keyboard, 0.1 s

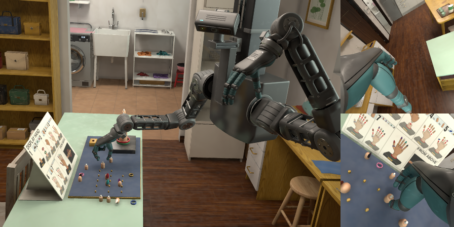R -286 908 1691, -2 100 0, -100 -2 -8, 34, tips 15 23 124, 23 71 126, 6 71 125, -10 40 66. L 226 308 985, 0 100 0, 90 0 45, 96, tips 15 12 123, 21 -106 124, 4 -106 125, -13 -107 122. Base. Camera 980, 2 35 94, 100 -7 0

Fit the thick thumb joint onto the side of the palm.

R> f6
